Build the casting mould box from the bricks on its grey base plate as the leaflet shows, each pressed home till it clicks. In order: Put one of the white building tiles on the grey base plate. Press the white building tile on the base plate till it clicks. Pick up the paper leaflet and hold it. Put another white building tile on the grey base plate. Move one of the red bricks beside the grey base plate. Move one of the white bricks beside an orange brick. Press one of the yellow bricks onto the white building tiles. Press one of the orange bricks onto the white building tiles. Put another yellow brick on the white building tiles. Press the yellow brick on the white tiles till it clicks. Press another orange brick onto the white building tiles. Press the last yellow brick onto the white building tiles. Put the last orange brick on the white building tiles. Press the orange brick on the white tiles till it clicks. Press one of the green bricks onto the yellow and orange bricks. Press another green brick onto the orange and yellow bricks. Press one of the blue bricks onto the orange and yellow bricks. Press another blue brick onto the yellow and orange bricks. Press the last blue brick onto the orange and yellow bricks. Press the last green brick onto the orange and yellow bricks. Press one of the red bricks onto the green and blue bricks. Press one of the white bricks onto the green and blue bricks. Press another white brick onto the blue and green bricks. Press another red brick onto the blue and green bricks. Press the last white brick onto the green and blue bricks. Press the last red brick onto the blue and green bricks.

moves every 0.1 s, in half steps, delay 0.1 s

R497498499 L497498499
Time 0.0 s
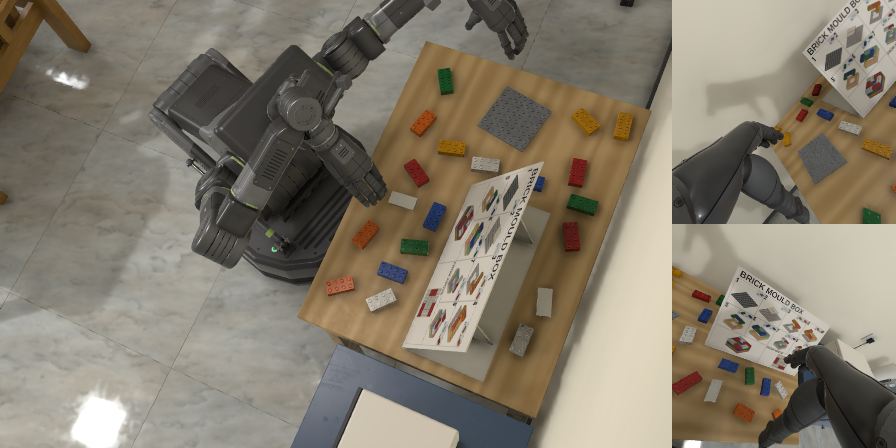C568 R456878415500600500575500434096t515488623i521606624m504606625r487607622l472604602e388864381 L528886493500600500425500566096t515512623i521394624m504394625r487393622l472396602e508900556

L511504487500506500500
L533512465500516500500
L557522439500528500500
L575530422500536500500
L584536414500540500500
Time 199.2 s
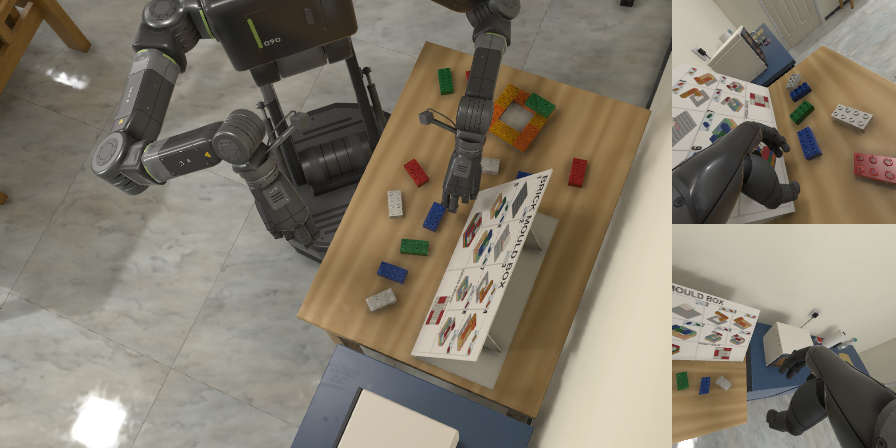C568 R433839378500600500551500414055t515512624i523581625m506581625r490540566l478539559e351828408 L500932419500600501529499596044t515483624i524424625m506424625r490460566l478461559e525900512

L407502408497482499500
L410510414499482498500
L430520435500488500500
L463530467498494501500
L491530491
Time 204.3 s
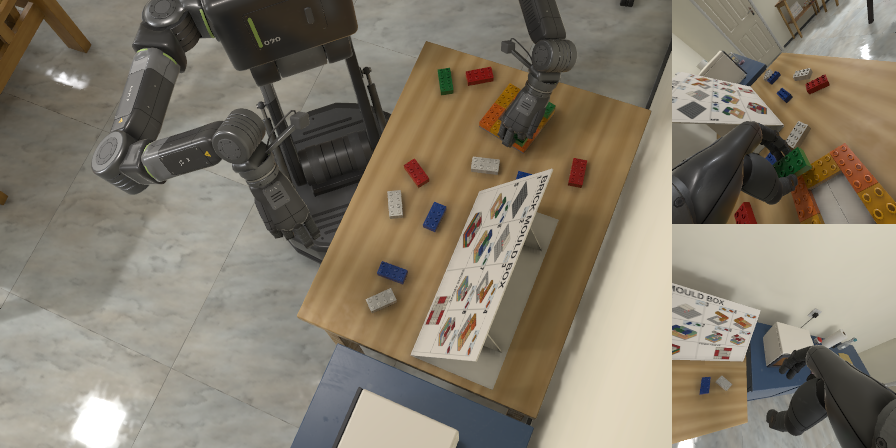C568 R433839378500600500551500414055t515512624i523581625m506581625r490540566l478539559e351828408 L542932461500600499563501578025t515473624i523433625m506433625r490458556l478458551e539872551

hold
hold
hold
L498510501
L498520501499502503500
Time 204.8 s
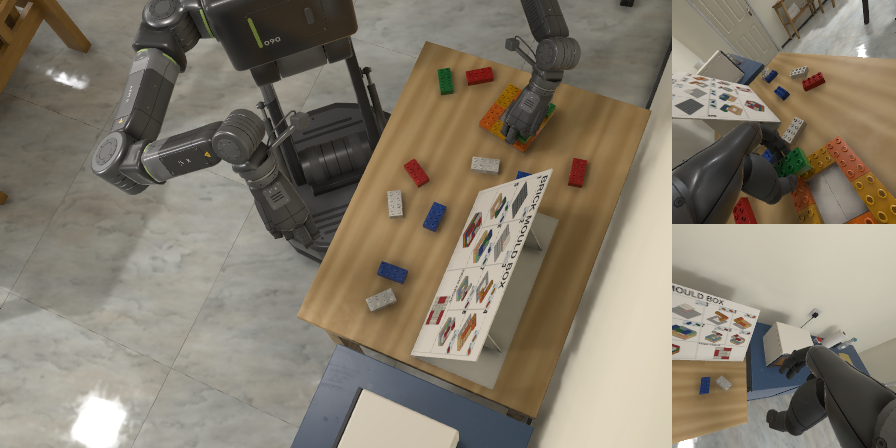C568 R433839378500600500551500414055t515512624i523581625m506581625r490540566l478539559e351828408 L542933462500600500563500578025t515473624i523433625m506433625r490458556l478458551e539872551

L498524501497502504500
L498522501
L498518501
L497512499
hold
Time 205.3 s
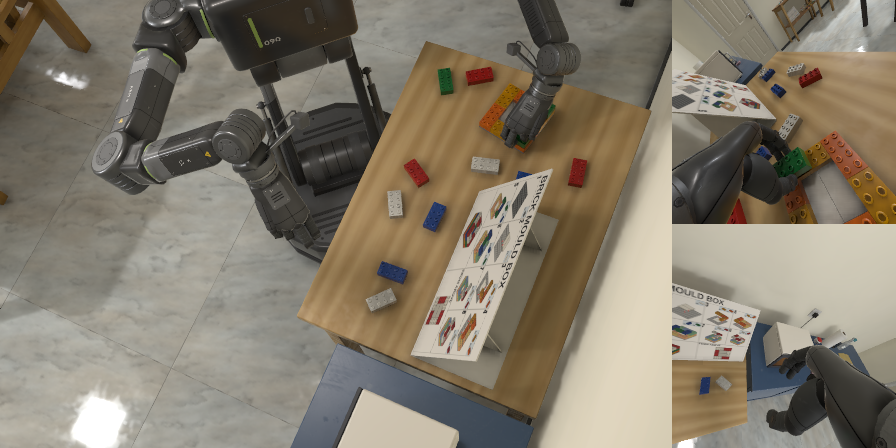C568 R433839378500600500551500414055t515512624i523581625m506581625r490540566l478539559e351828408 L542939462498600499564502577025t515473624i523433625m506433625r490458556l478458551e538875550

hold
hold
L498508501
L498516501
L498522501
L498526501
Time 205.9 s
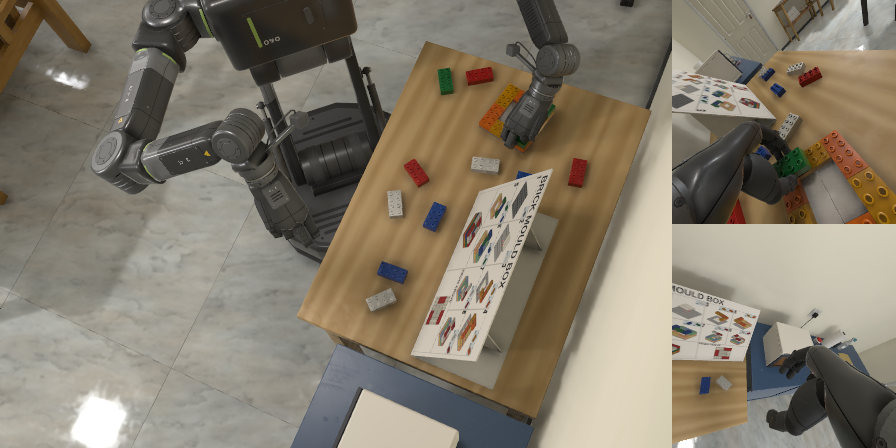C568 R433839378500600500551500414055t515512624i523581625m506581625r490540566l478539559e351828408 L542939461499600498564502577025t515473624i523433625m506433624r490458556l478458551e538876550

L499530503
L499528503
L499528503
L499526503
L499516503
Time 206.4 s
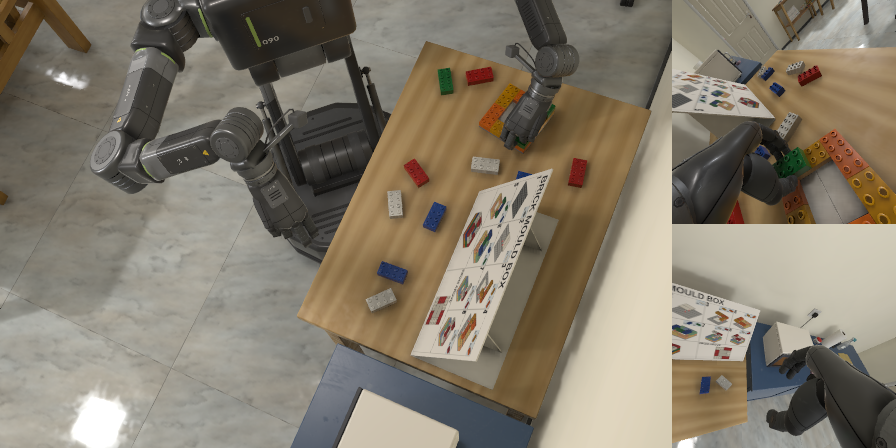C568 R432839378500600500551500414055t515512624i523581625m506581625r490540566l478539559e351828408 L542940461499600498564502577025t515474624i523434625m506434624r490458556l478458551e538877550

L499506503
L499504503
hold
hold
hold
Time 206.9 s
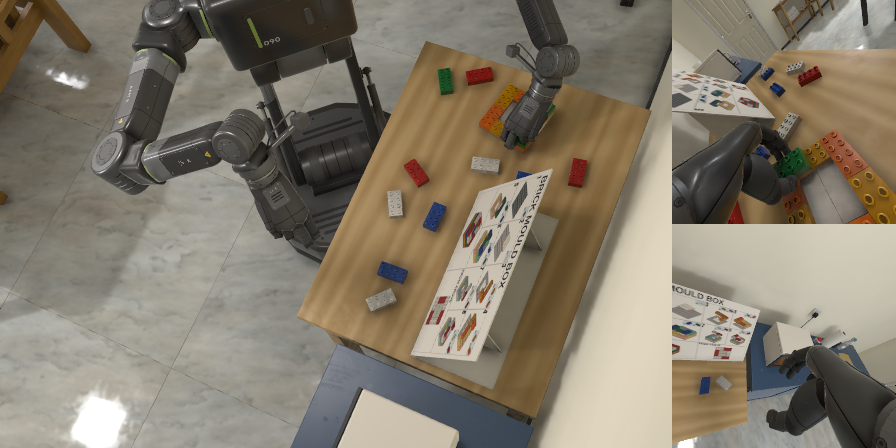C568 R433839378500600500551500414055t515512624i523581625m506581625r490540566l478539559e351828408 L542940461499600498564502577025t515474624i523433625m506433624r490458556l478458551e538876550

L498504501502498499500t502481495i499509498m500509498
L497502499503498496500t501500500i500501500m500501500
L497500499t500501500i500499500m500499500
Lt500501500i500498500m500499500
L498500501502500499500t500501500i500498500m500498500
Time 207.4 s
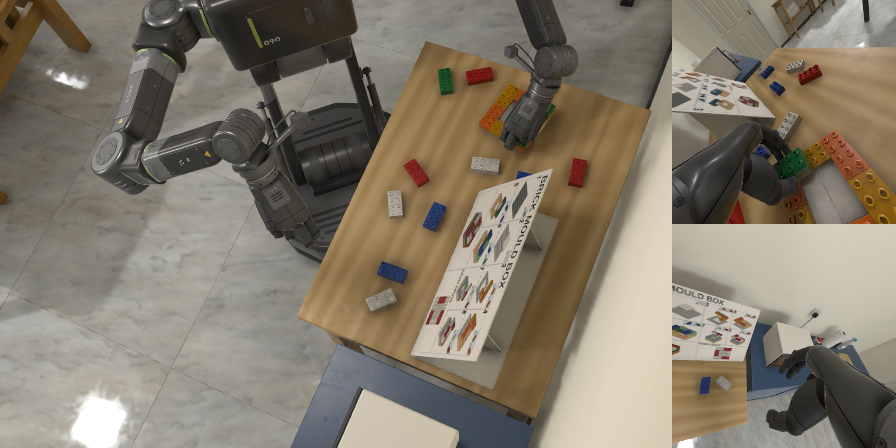C568 R433839378500600500551500414055t515512624i523581625m506581625r490540566l478539559e351828408 L542940461500600499563500578030t515476624i524431625m507432625r490458556l478458551e538876550

Lt500502500i500497500m500498500
Lt500509500i500492500m500491500r500500503l500501503
L498494501t500514499i500488500m500487500r500501503
L498480501t500510500i500492500m500491500r500501507l501502506
L500466496500498500500t500504500i500496500l500501503e510480502
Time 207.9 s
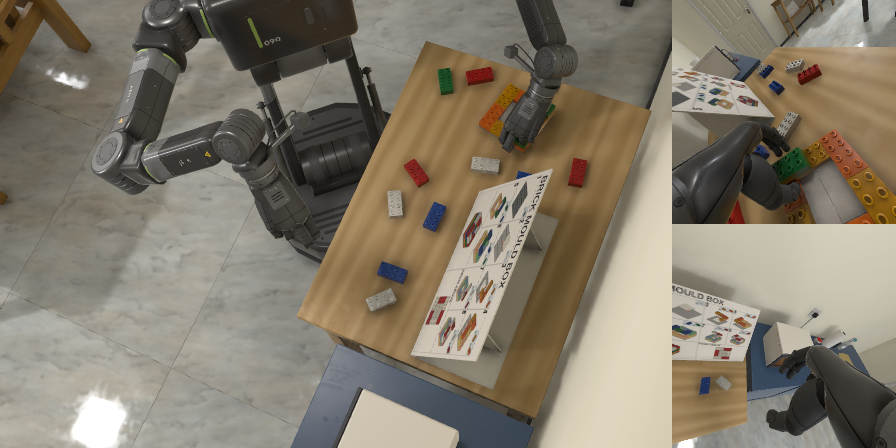C568 R433839378500600500551500414055t515512624i523581625m506581625r490540566l478539559e351828408 L542939462500600500563500578054t515488624i524420625m507419625r490459560l478460554e538875550

L503460471500488500500l500500503
L510462441500478500500t500499500r500500502l500500502
L515476416500470500500r500500502
L519492402500466500500r500500502
L518510405500466500500l501500501
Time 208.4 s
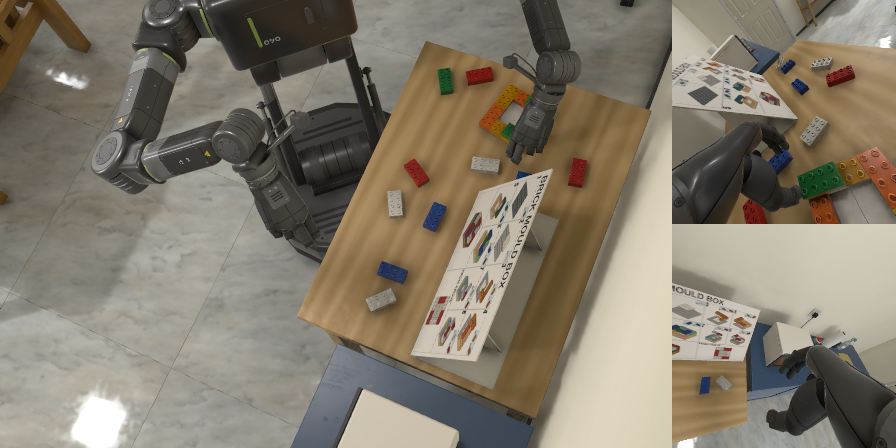C568 R433839378500600500551500414055t515512624i523581625m506581625r490540566l478539559e351828408 L545932446500600501547499588054t515488624i524419625m507419625r490459565l478460558e543874540

L515520416499470498500
L507528449497480499500
L502528481l500501501
L497518499
hold
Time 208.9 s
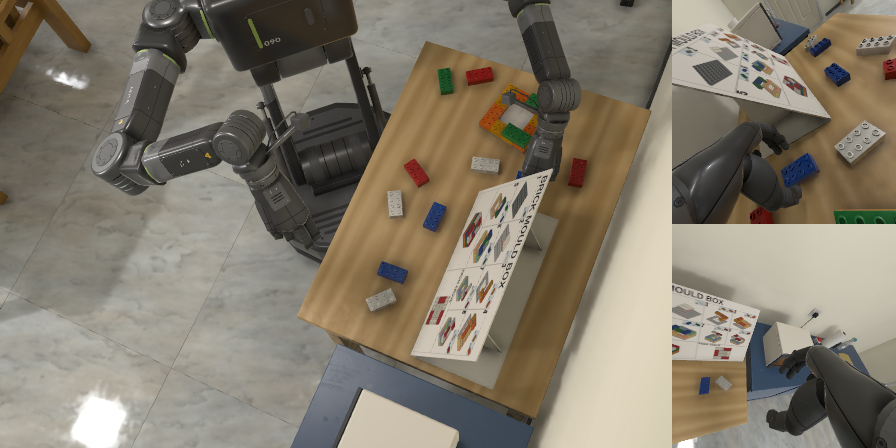C568 R433839378500600500551500414055t515512624i523581625m506581625r490540566l478539559e351828408 L548938435500600500533500594054t515488624i524419625m507419625r490459566l478461559e541881531

hold
hold
L498520501t500497500i500503500m500502500
L496538502t500491500i500508500m500508500
L496540500t500488500i500512500m500512500
L497526499t500489500i500512500m500512500
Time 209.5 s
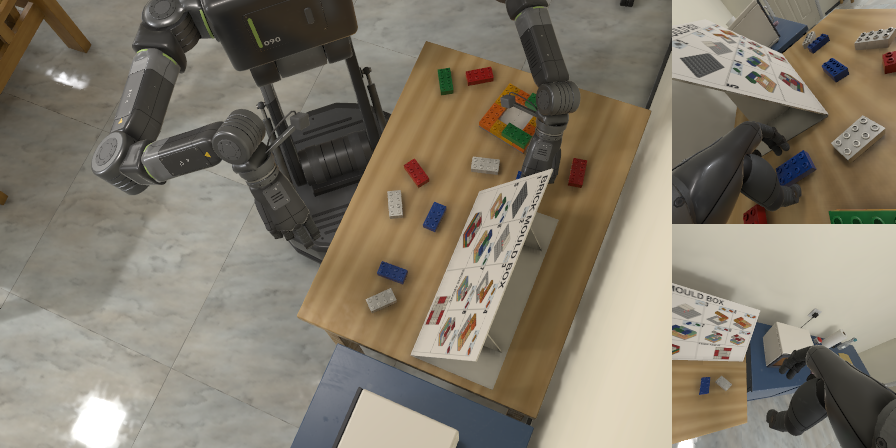C568 R433839378500600500551500414055t515512624i523581625m506581625r490540566l478539559e351828408 L548944435500600500533500594043t515482624i524425625m507424625r490459566l478461560e539884530

L498512501t500490500i500512500m500512500
Lt500491500i500506500m500505500
L499500503502500499500t500495499i499503499m499502499
L499500503t502480494i498509497m499508496r500500498l501499498
Lt503468487i498516494m499514493r500500497
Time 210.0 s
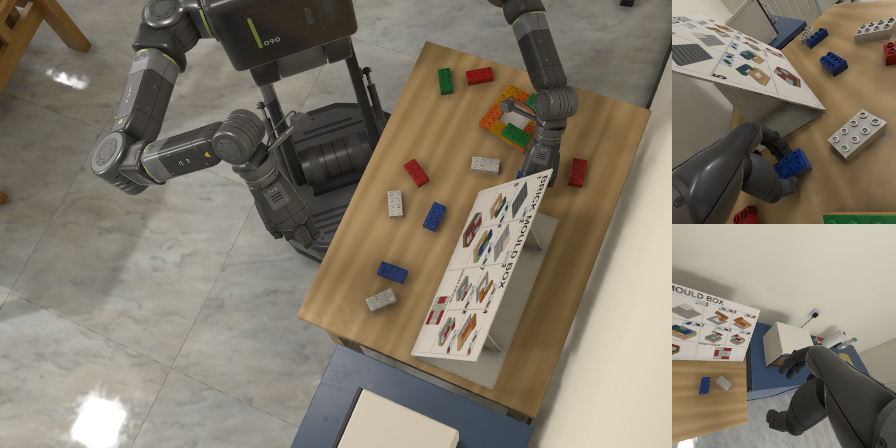C568 R433839378500600500551500414055t515512624i523581625m506581625r490540566l478539559e351828408 L548946434500600500533500594028t515476625i524433626m506433625r490459566l478461560e539885530

Lt504466486i498518494m499516493l501500497
Lt504465486i497520493m499518493r500500497l501500498
L496494502t504465486r500500497l501500498
L496476502l500500498
L498454501r500500497l500500498
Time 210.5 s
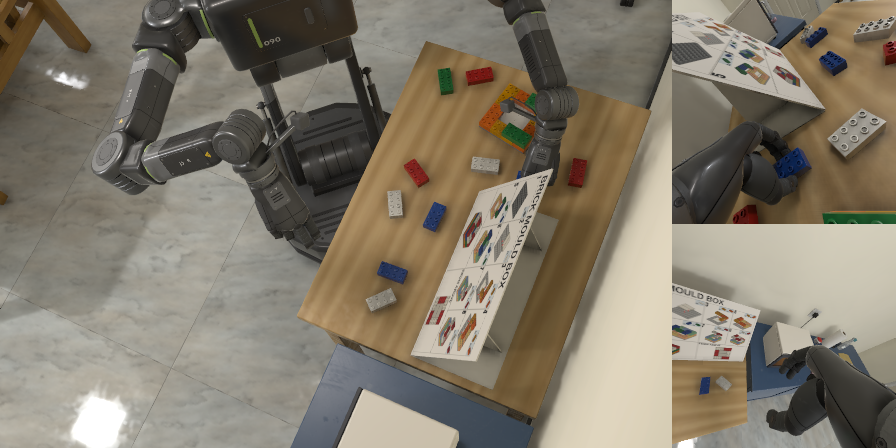C568 R433839378500600500551500414055t515512624i523581625m506581625r490540566l478539559e351828408 L548946435500600500533499594025t515474624i523434625m505434625r490459561l479460556e539884530

L500430509500492500500
L501422520500480500500r500499497l500499498
L503442541500456500500e504468563
L505470563500436500500e476500584
L508488577500420500500t503465485r500499498l500499498e451526593
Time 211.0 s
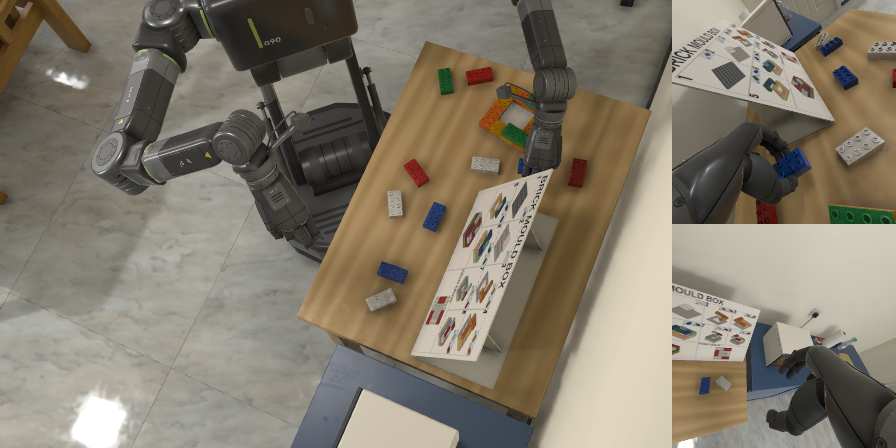C568 R433839377500600500551500414055t515512624i523581625m506581625r490540566l478539559e351828408 L549931440500600501512499599025t515474624i523434625m505434625r490459558l478459553e540877543

L512494584500410500500e430546586
L515498589500404500500e413562575
L517500593502404499500e403570557
L515506580502416499500e415560535
L510512558502438499500
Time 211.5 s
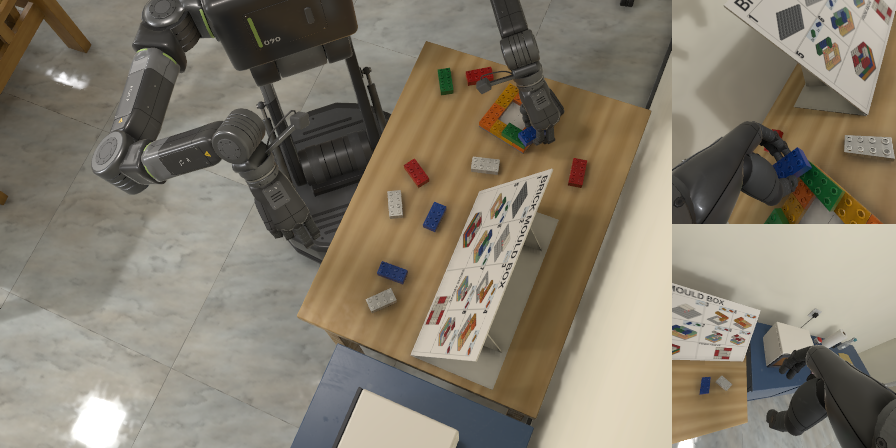C568 R433839378500600500551500414055t515512624i523581625m506581625r490540566l478539559e351828408 L552930462500600500439500579025t515474624i523434625m505434625r490458556l478458551e520891559

L504514534502462499500
hold
L498502501502496499500
hold
hold
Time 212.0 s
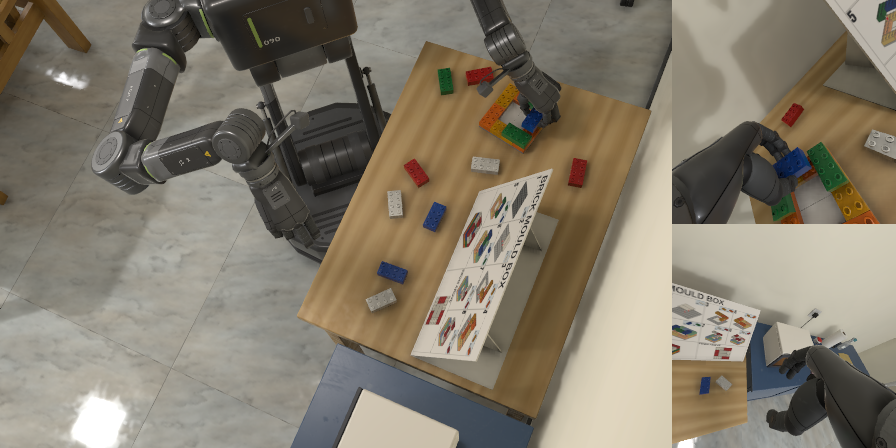C568 R433839378500600500551500414055t515512624i523581625m506581625r490540566l478539559e351828408 L553932468500600500422500563025t515474624i523434625m505434625r490458556l478458551e514894560

Lt502465486r499499500
hold
L497500499504502495500
L498504496507506487500
L498508496509508486500
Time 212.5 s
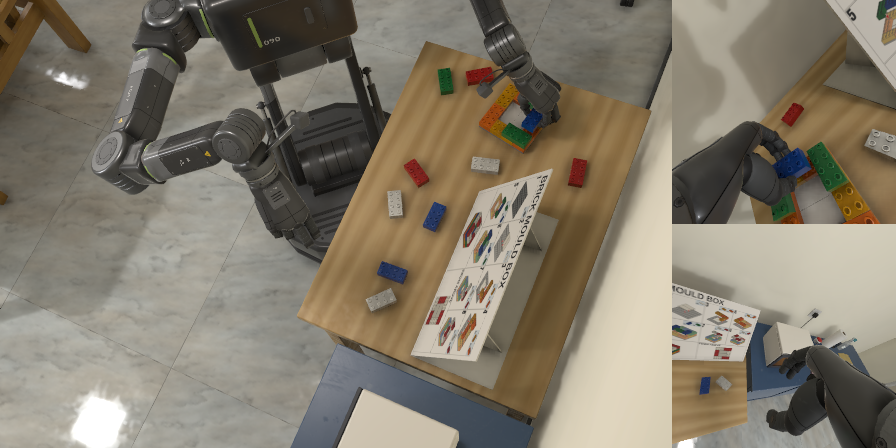C568 R433839378500600500551500414055t515512624i523581625m506581625r490540566l478539559e351828408 L553933468502600502423501563025t514474624i522434625m505434625r489457556l478458551e515894559

L496512497
L496510497501500497500
L494506497
L494500497
L495498496
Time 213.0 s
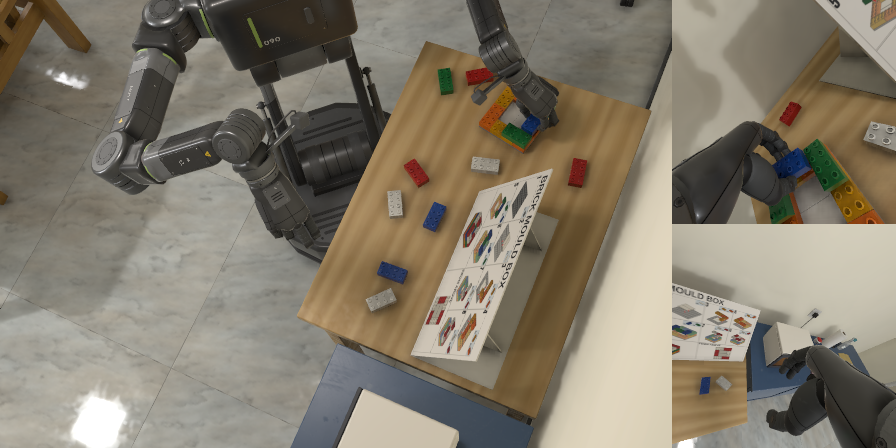C568 R433839378500600500551500414055t515512624i523581625m506581625r490540566l478539559e351828408 L552935468507600505424503565025t514474624i522434625m505434625r489457556l478458551e514895559

L495500496
hold
L498502501497500504500
L501504502494500505500
L502506504490500507500
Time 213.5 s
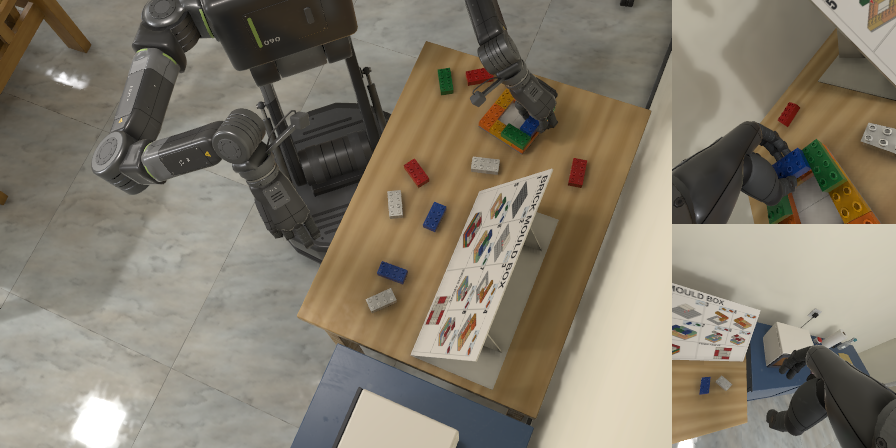C568 R433839378500600500551500414055t515512624i523581625m506581625r490540566l478539559e351828408 L552936467506600503424502565025t514474624i522434625m505434625r489457556l478458551e514895559

L503506505488500508500
L503504505492500506500
hold
hold
L497500499
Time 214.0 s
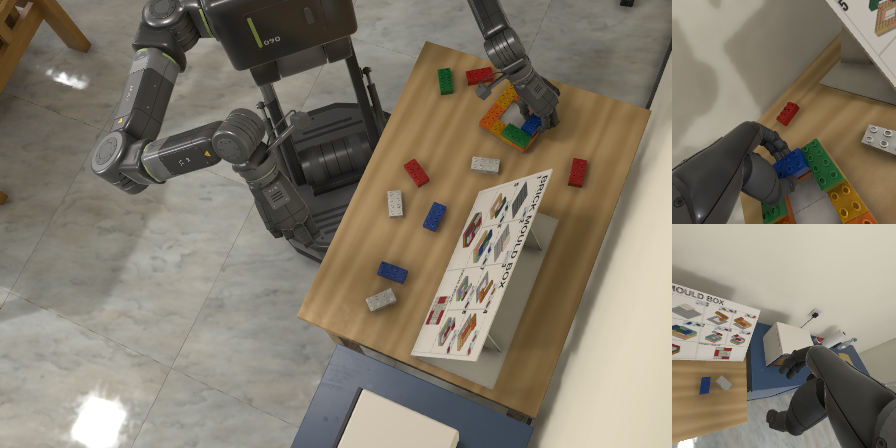C568 R433839378500600500551500414055t515512624i523581625m506581625r490540566l478539559e351828408 L553938468501600497424503565025t514474624i522434625m505434625r489457556l478458551e512895561

L498506501
L498510501
L498508501
hold
hold
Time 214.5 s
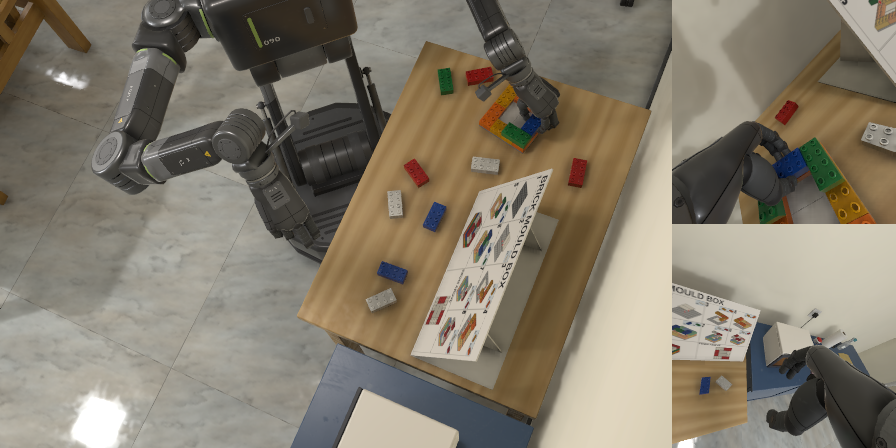C568 R433839378500600500551500414055t515512624i523581625m506581625r490540566l478539559e351828408 L553939468501600497424503565025t514474624i522434625m505434625r489457556l478458551e511895561

L500500500
L500498500
L502500499
L502502499
L499510498
L497516499
L498522501
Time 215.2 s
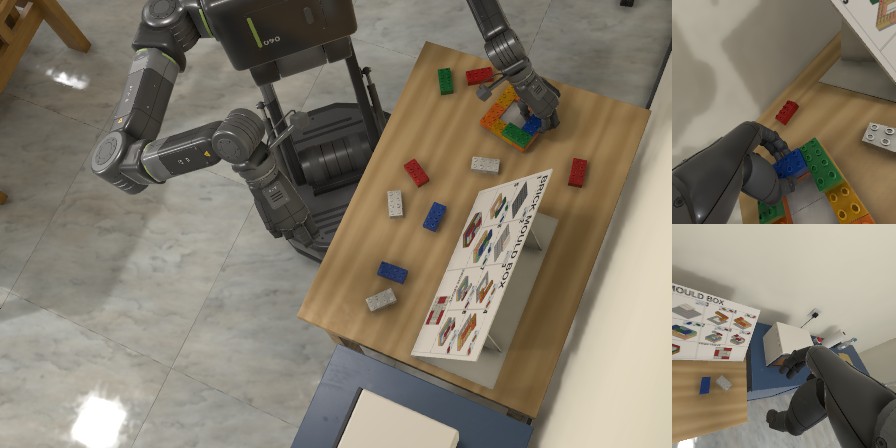C568 R433839378500600500551500414055t515512624i523581625m506581625r490540566l478539559e351828408 L553939468502600497424503565025t514474624i522434625m505434625r489457556l478458551e511896561

L498526501
L498530501
L498528501t505465486
L498528501
L498526501
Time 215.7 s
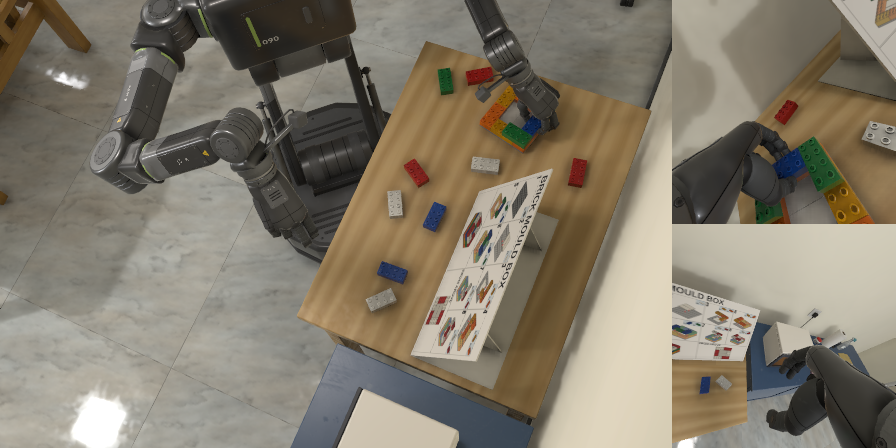C568 R432839378500600500551500414055t515512624i523581625m506581625r490540566l478539559e351828408 L553940468502600496424504565025t514474624i522434625m505434624r489457556l478458551e511896561

L498516501
L498506501
L498504501
hold
hold
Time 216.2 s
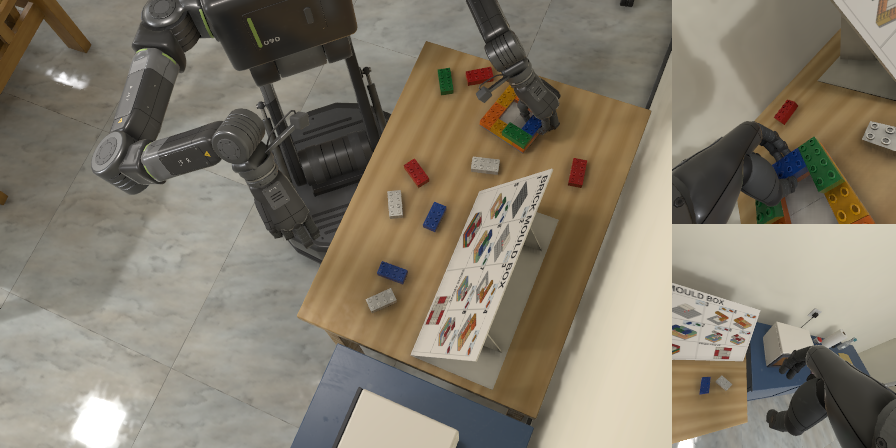C568 R433839378500600500551500414055t515512624i523581625m506581625r490540566l478539559e351828408 L553940468501600497424503565025t514475624i522434625m505434625r489457556l478458551e511896561

hold
L497502499504496503500t502481495i500510497m500509497
L499500498506494503500t500501500i500501500m500501500
Li500499500m500499500
L497500499503498501500t500501500i499498500m500498500
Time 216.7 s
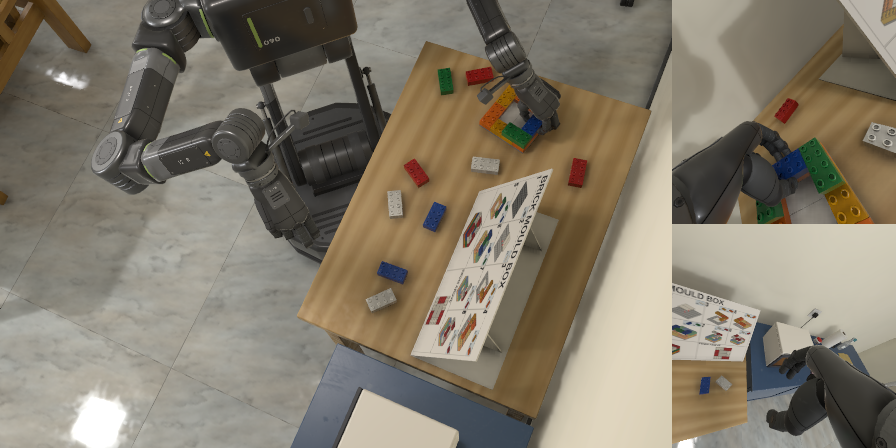C568 R433839378500600500551500414055t515512624i523581625m506581625r490540566l478539559e351828408 L553940468500600500423500563029t514478624i523434625m505433625r489457556l478458551e512896559

Lt500501500i499497500m500498500
Lt500502500i500497500m500498500
Lt501507500i500492500m500491500r500501502l500501503
L500496500t501510500i501488500m500487500r500502506
L500486500m501490500r500500505l501502506
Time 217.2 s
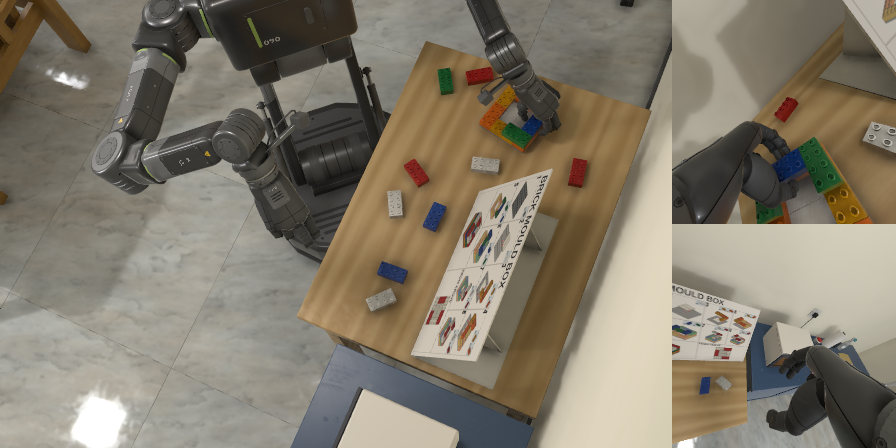C568 R433839378500600500551500414055t515512624i523581625m506581625r490540566l478539559e351828408 L553940468500600500422500563045t515484624i522424625m505423625r490459559l478459553e512896559

L498474501i501495500r500500503
L497468499t500501500r500500502l500500503
L497470499r500500502l500500502
L497480499r500500502e512492501
Lr500500502
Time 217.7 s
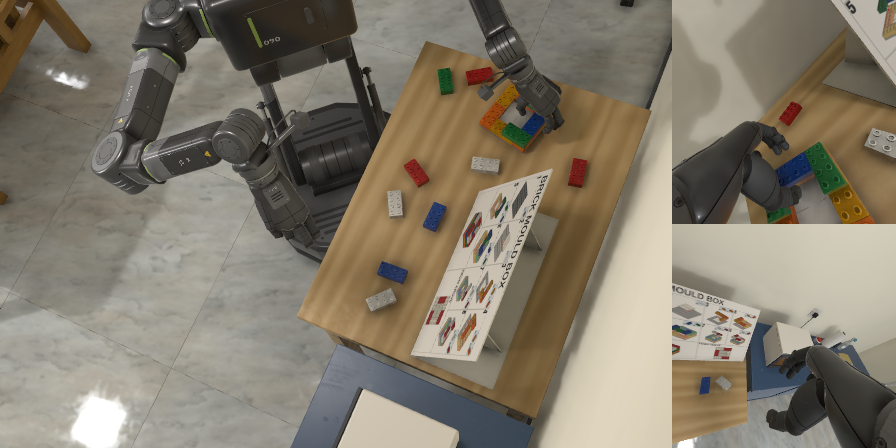C568 R433839378500600500551500414055t515512624i523581625m506581625r490540566l478539559e351828408 L553934468500600500422500563054t515488624i523419625m506419625r490458564l478461558e514895559

Ll501500501
hold
Lr500501501
L489494492500504500500t500495500i500505500m500505500r500501501
L471486479500510500500
L443482460500520500500t500495500i500505500m500505500
